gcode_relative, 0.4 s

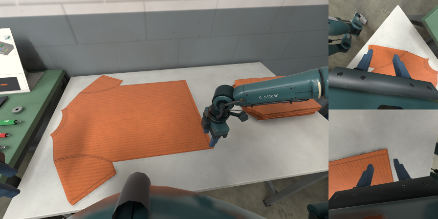R 423 -240 863, 0 0 -100, -100 0 0, 53. L 305 352 968, 4 -9 -100, 87 49 -1, 53. Base. Head -9 46. Camera 109 -12 1376, 69 -10 -72, -15 -99 0

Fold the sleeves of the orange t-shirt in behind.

T2 G91 G1 X4.7 Y-45.6 Z-14.8 A-3.4 B0.9 C-6.6 S53.0
